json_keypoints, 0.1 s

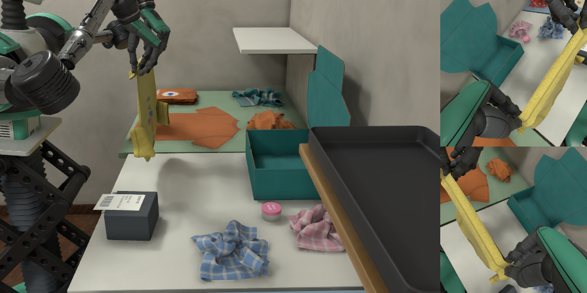R 379 -81 1174, -28 -1 -96, 86 43 -26, 0, tips 14 37 125, 22 52 126, 3 52 126, -12 47 122, -28 49 110. L 379 137 1173, -28 0 -96, -87 42 25, 0, tips 14 -41 125, 22 -52 126, 5 -51 126, -12 -47 122, -28 -49 109. Base. Camera 575 -1183 1418, 2 92 -40, 100 -2 0
{"right": {"points": [412.7, -80.5, 1289.3, 370.5, -85.8, 1176.7, 387.8, -77.1, 1171.6], "thumb": [14.3, 37.4, 125.0], "index": [21.7, 51.9, 126.2], "middle": [3.1, 51.6, 126.1], "ring": [-12.4, 47.4, 122.0], "little": [-28.0, 49.0, 109.6]}, "left": {"points": [412.6, 136.9, 1287.9, 370.6, 141.4, 1175.1, 387.9, 132.9, 1170.1], "thumb": [14.3, -41.0, 124.7], "index": [21.5, -52.0, 126.2], "middle": [4.7, -51.2, 125.6], "ring": [-12.4, -47.1, 121.9], "little": [-28.0, -48.9, 108.8]}, "base": [0.0, 0.0, 0.000]}

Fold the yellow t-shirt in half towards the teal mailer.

{"right": {"points": [413.4, -80.4, 1288.8, 370.9, -85.8, 1176.3, 388.6, -76.9, 1171.0], "thumb": [20.4, 78.6, 102.2], "index": [18.5, 26.0, 113.1], "middle": [5.1, 38.2, 119.0], "little": [-27.9, 49.0, 109.6]}, "left": {"points": [413.0, 137.1, 1287.7, 370.9, 141.7, 1174.9, 388.3, 133.2, 1169.9], "thumb": [20.2, -80.2, 102.3], "index": [18.6, -26.7, 114.1], "middle": [5.0, -39.8, 119.4], "little": [-27.8, -48.8, 108.7]}, "base": [-6.5, -1.9, 0.000]}
